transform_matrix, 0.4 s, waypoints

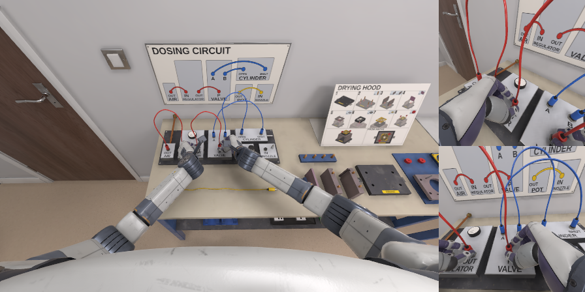R 603 -5 62, 23 63 -74, 96 -26 8, 0, tips 16 38 123, 16 61 126, 7 45 63, -10 43 56, -22 42 51. L 601 105 62, 55 -38 -74, -57 -82 -1, 1, tips 16 -36 123, 16 -59 126, 7 -45 63, -11 -43 56, -22 -42 51. Base. Head 0 55. Camera 119 0 755, 58 0 -82, 0 -100 0
right matrix: 0.148 0.962 0.229 0.603 0.732 -0.262 0.629 -0.005 0.665 0.075 -0.743 0.062; gripper: 0.000; thumb: 0.016 0.038 0.123; index: 0.016 0.061 0.126; middle: 0.007 0.045 0.063; ring: -0.010 0.043 0.056; little: -0.022 0.042 0.051
left matrix: 0.603 -0.575 0.553 0.601 -0.433 -0.818 -0.378 0.105 0.670 -0.012 -0.743 0.062; gripper: 0.001; thumb: 0.016 -0.036 0.123; index: 0.016 -0.059 0.126; middle: 0.007 -0.045 0.063; ring: -0.011 -0.043 0.056; little: -0.022 -0.042 0.051
base: 0.000 0.000 0.000
head: 0.000 0.959

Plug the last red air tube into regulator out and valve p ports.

right matrix: 0.155 0.964 0.217 0.601 0.737 -0.260 0.625 -0.004 0.658 0.063 -0.750 0.057; thumb: 0.020 0.070 0.107; index: 0.023 0.022 0.105
left matrix: 0.614 -0.577 0.540 0.599 -0.433 -0.817 -0.381 0.103 0.660 0.000 -0.751 0.057; gripper: 0.000; thumb: 0.019 -0.069 0.107; index: 0.023 -0.023 0.106; middle: 0.007 -0.046 0.064
